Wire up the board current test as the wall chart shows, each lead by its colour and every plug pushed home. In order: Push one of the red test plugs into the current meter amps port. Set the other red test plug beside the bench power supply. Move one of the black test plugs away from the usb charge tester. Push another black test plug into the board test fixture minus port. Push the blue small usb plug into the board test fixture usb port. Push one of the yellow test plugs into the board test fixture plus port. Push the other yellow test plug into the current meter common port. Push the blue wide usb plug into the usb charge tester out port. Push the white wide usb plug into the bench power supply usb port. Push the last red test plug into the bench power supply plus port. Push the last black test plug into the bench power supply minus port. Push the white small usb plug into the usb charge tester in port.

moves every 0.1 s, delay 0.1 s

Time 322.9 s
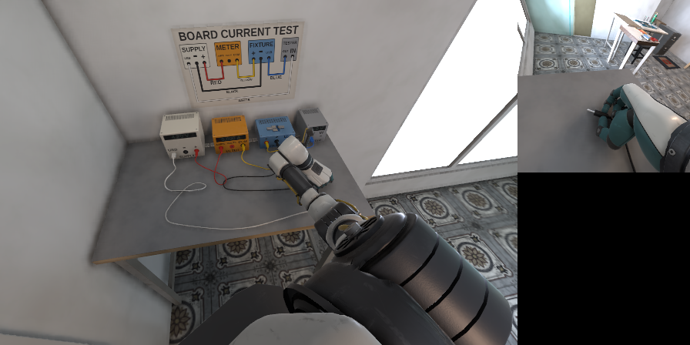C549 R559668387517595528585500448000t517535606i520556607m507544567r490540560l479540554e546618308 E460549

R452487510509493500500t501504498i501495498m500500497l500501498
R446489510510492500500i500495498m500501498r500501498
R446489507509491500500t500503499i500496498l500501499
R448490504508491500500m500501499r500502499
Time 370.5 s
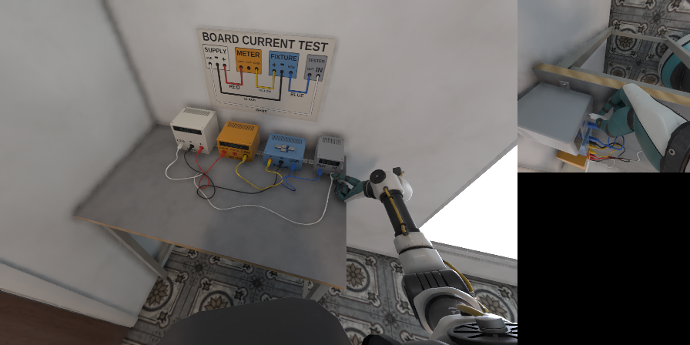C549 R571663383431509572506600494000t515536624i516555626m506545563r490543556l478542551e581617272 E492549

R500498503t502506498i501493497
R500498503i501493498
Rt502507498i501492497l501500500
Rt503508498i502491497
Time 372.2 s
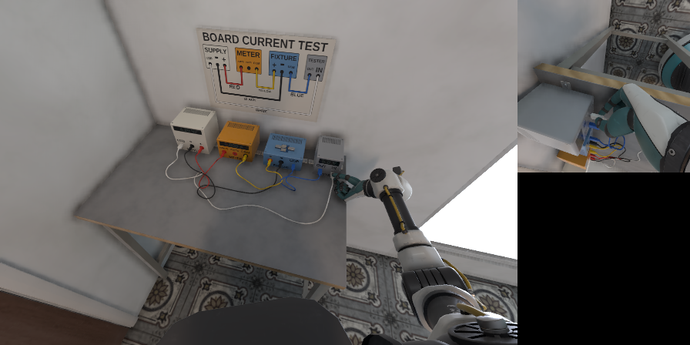C549 R571663384431509572506600494000t517536624i516554625m506545563r490543556l478542551e581617273 E492549

hold
R499497502t499511497i502488495m500498510r500497509l501497508
R499496502499500500500t501524490i505475487m500498508r500498506l501498506
R499496503498500501500t503534483i508465479m500499503r500499502l501499502
R499496504498500501500m500500497
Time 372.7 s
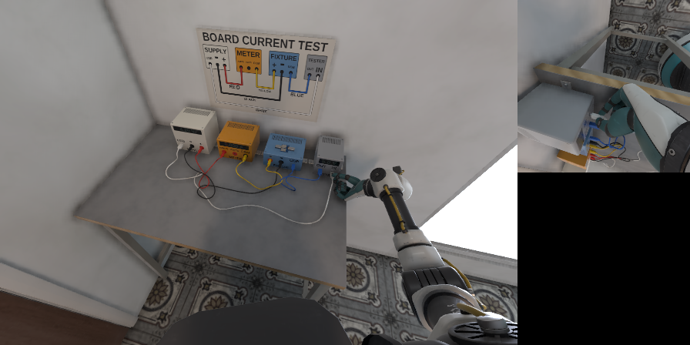C549 R571663384431509571506600493000t516537623i516554625m506543570r490541562l479540557e581617273 E492549

R499496505498501501500t505533483
R499495506498501500500m500500497r500501497l500501498
R499495505499500500500i508465478m500500497l500501498
hold
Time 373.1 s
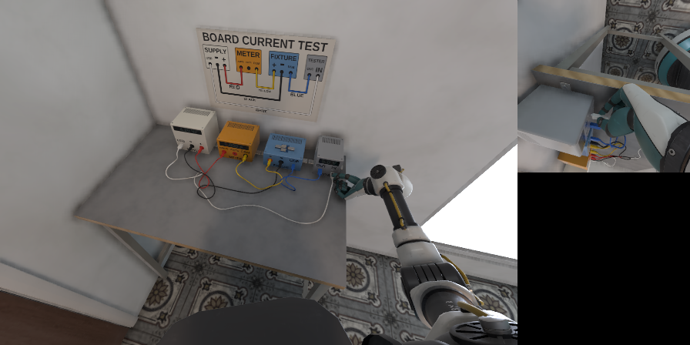C549 R571663385431511571505599489000t514539623i516554625m507543566r490542559l479541553e581616275 E492549

R498496505t507531484i508464478m500501498r500501498l500501498
hold
hold
R498495505499502500500
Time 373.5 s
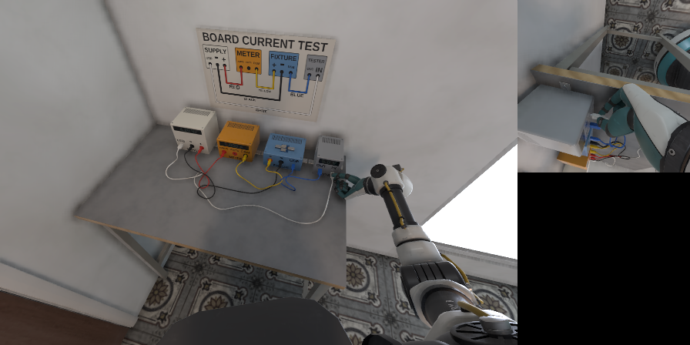C549 R571663385430511571505599489000t515538623i516554625m507544564r490543556l478542551e580616276 E492549

R497494506498504501500
R496494507497504501500
R497494508
R498494509498501500500t508532483m500501499
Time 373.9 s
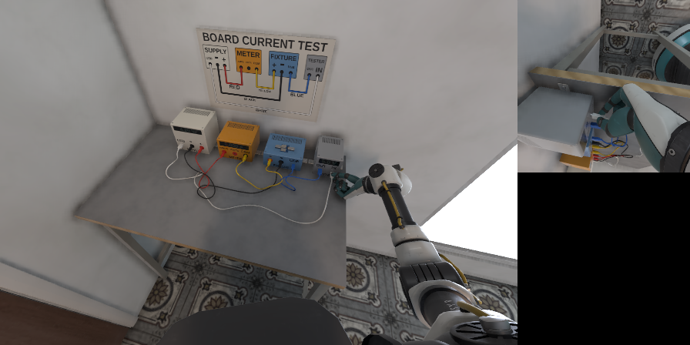C549 R571662386433514573503599485000t515539623i516554625m507545564r490543556l478542551e580617276 E492549

R499495510498501501500
Ri508465479
hold
hold
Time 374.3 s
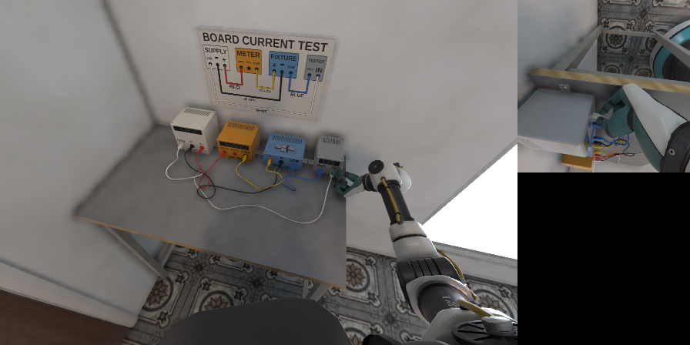C549 R571662387433515573502598482000t515539623i516555626m507546563r490543556l478542551e579616278 E492549

hold
R499495507
R499496508t509531484
hold
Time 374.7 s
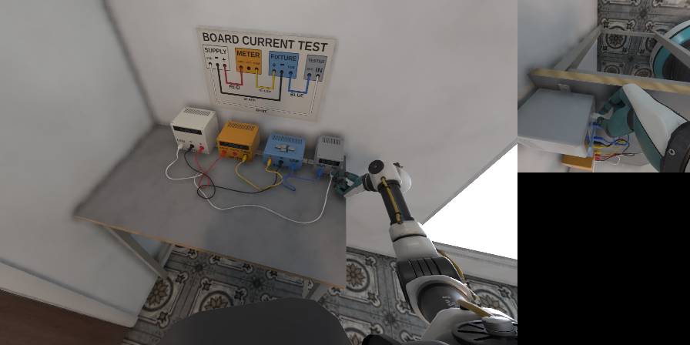C549 R571662387433515573502598482000t514539623i516555626m507546563r490543556l478542551e579616278 E492549

R498495508
hold
hold
R498496506t505516494i503481492
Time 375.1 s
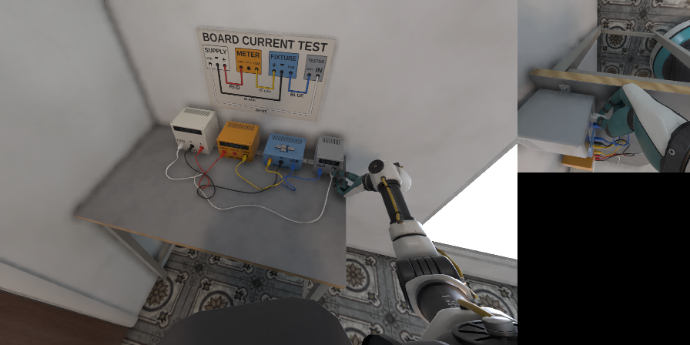C549 R571662387433515573502598482000t514539623i516555626m507546563r490543556l478542551e579616279 E492549

R499496504t501500500i500499500
R499496503t500498500i498502500
R499497501501500499500t499495500i492503499
Rt500489501i496508499m500499503r500499502l500499501
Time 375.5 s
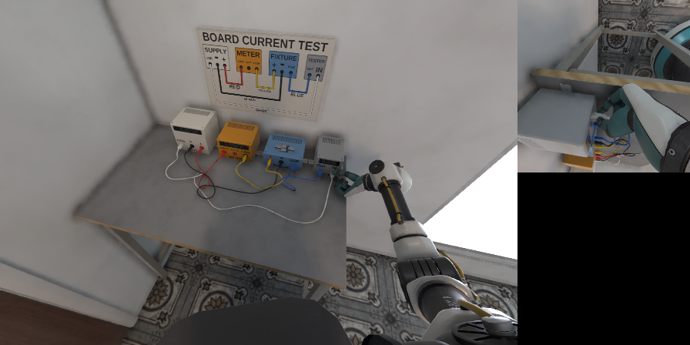C549 R571662387434515573502598482000t514538623i518558627m507545563r490543556l478542551e579616277 E492549

R500498497t500488501i497510498m500497504r500498504l500500503
R505498495t501493501i498508499m500499504r500499503l500499504
R510498492i500503500m500498505r500499506l501497504
R515497490m500500507r500499505l501498505
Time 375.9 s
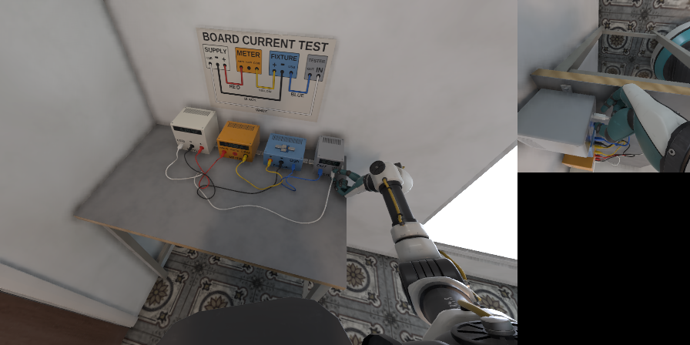C549 R573662386434515573503598483013t515527624i515567625m507543567r490541560l478541554e580616277 E492549

R517493489
R513480489i500499500r500500502l500500502
R505467489502498498500r500500502l500500501
R500456488507490492500l500500501
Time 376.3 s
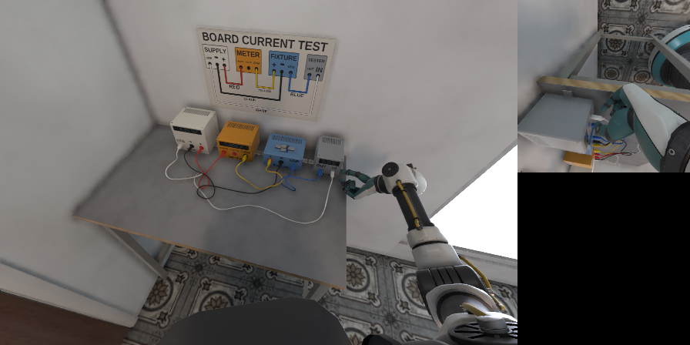C549 R578657381434515573503598483013t515527624i515567625m507543573r490540565l479539559e586614272 E492549

R499454486514481485500m499500501
R497467489519473479500
R495483492523468475500
R494493495524465473500
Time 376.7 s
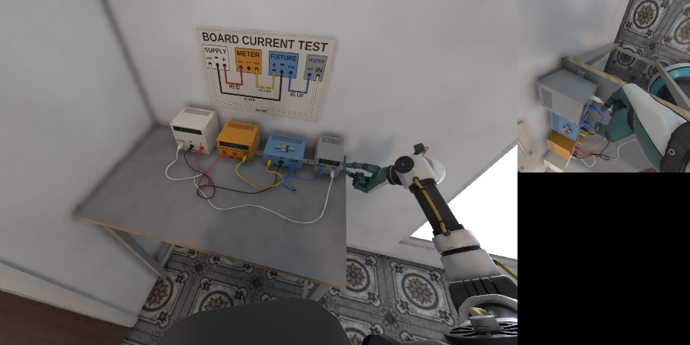C549 R577643377419519555528596507013t515527624i515567625m506543574r490540566l479539559e596608266 E492549

R494493495524464472500
R493492495524464472500
R492492494524463471500
R491492494523464472500
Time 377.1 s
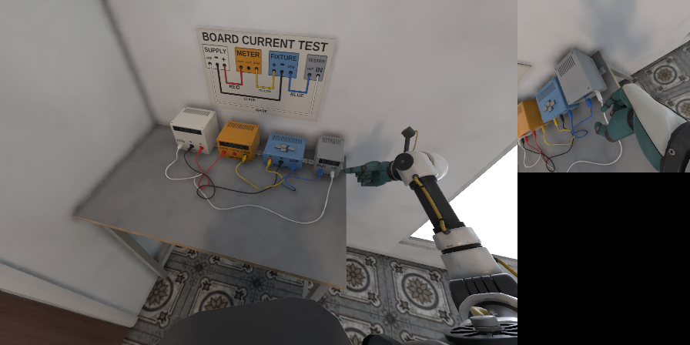C549 R575641373411542520545569557013t515527624i515567625m506543574r490540566l479539559e596608266 E492549

R490491494522464472500
R489491493522463471500
R489492492521463471500
R489492492521462471500
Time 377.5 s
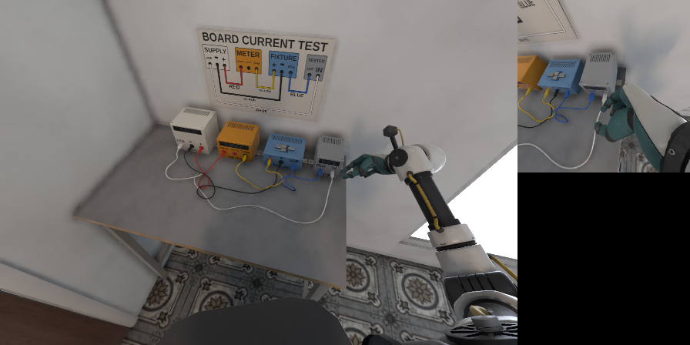C549 R572639370431573496526530592013t515527624i515567625m506543574r490540566l479539559e595609268 E492549

R489492491521462471500
R488493490521462472500
R488494489520462472500
R489494489520462471500
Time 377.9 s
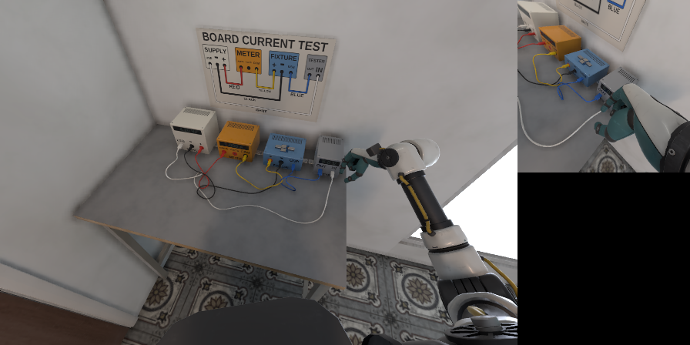C549 R569638366470595494479500598013t515527624i515567625m506543574r490540566l479539559e593611267 E492549

R489494489520462471500
R489496488519462471500
R489496487519462471500
R489497487519462471500
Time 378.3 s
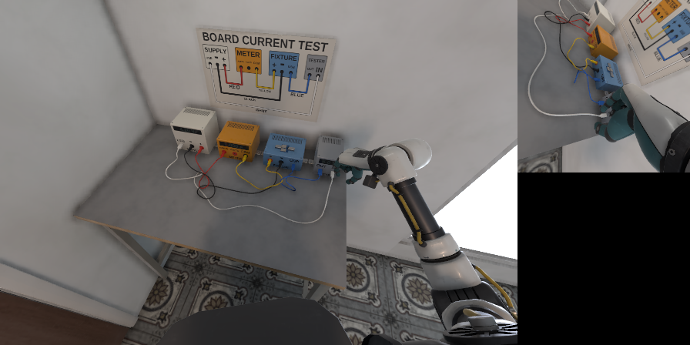C549 R567636362510598516430495571013t515527624i515567625m506543574r490540566l479539559e591614265 E492549

R490497487519461471500
R492498487519461471500
R493498487519462471500
R493499487519462471500
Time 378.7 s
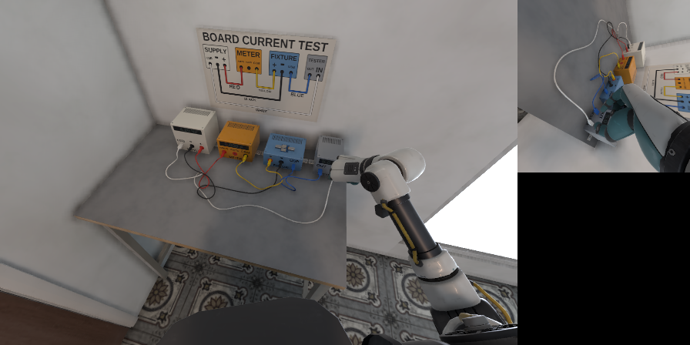C549 R564635359529580552405517526013t515527624i515567625m506543574r490540566l479539559e589617258 E492549

R493499488519462471500
R495499489519462471500
R496498490520462471500
R496498490520462470500
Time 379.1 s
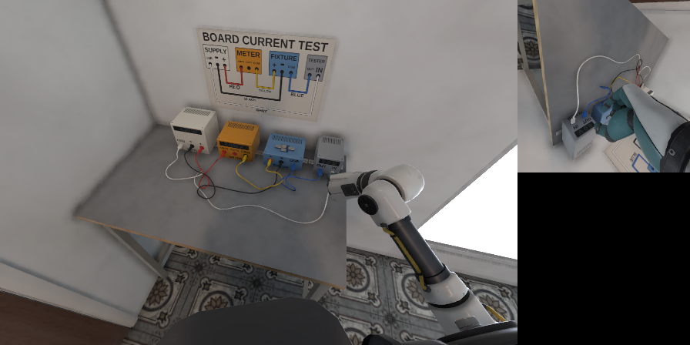C549 R562634355519550585417554486013t515527624i515567625m506543574r490540566l479539559e592617249 E492549

R496498490520463471500
R496499491520463471500
R497498492520463471500
R497498494519466473500
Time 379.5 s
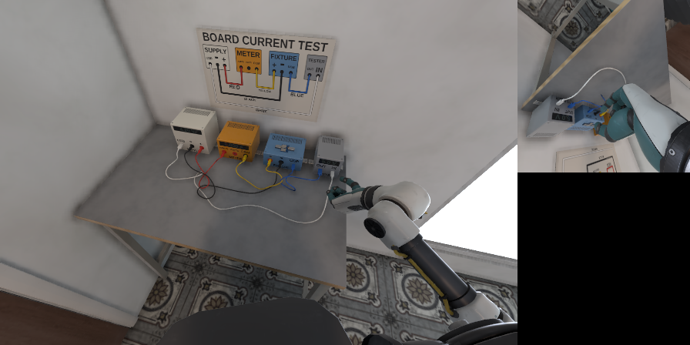C549 R559633352484523596460588473013t515527624i515567625m506543574r490540566l479539559e599611240 E492549

R497497495517470476500
R497498496513477482500
R497498498509485488500
R498499500505492494500
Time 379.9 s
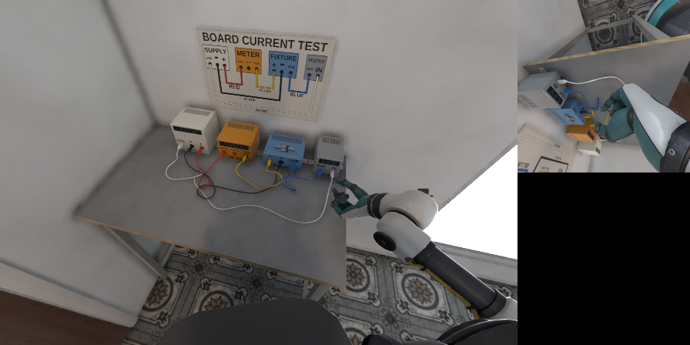C549 R557632349453512588497599485013t515527624i515567625m506543574r490540566l479539559e608600237 E492549

hold
hold
hold
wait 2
R498499501
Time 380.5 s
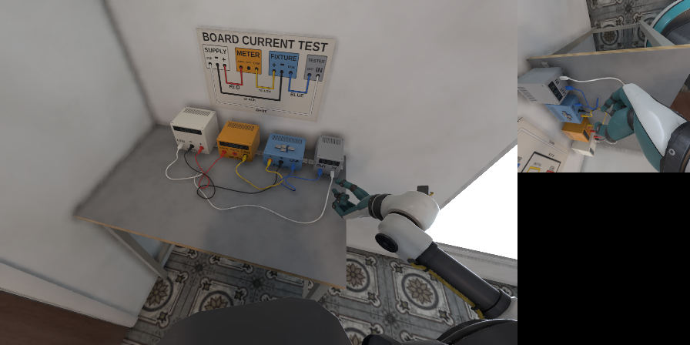C549 R557632349450511586501599488013t515527624i515567625m506543574r490540566l479539559e609598237 E492549

R497499502
hold
R498500501
hold
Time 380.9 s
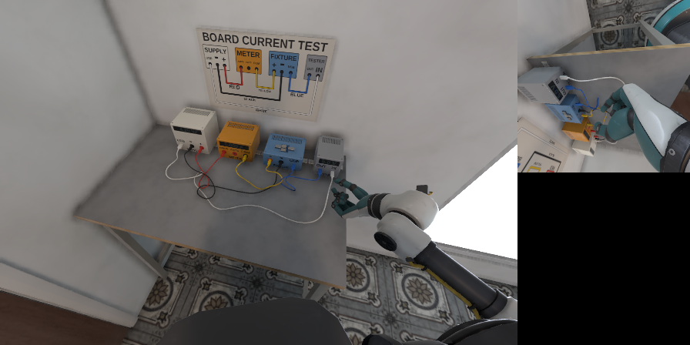C549 R557631349450511586501599488013t515527624i515567625m506543574r490540566l479539559e608600237 E492549

hold
hold
hold
hold
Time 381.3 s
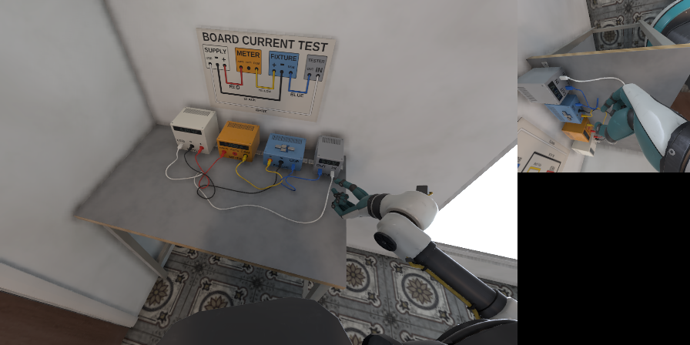C549 R557632349450511586501599488013t515527624i515567625m506543574r490540566l479539559e608600237 E492549

hold
hold
hold
hold
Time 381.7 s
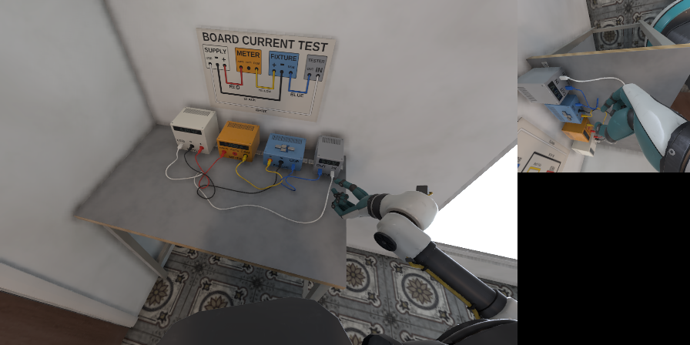C549 R557632349450511586501599488013t515527624i515567625m506543574r490540566l479539559e608600237 E492549

done
